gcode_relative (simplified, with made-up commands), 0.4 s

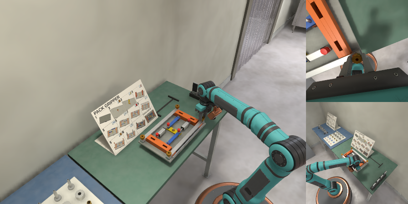R 442 -179 107, 0 0 -100, -21 -98 0, 29. Base. Camera -21 850 1130, 50 -59 -63, -77 -63 -2

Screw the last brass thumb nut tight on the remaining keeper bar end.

G91 G1 X0.2 Y0.0 Z0.9 A0.1 B0.0 C23.0 S44.0
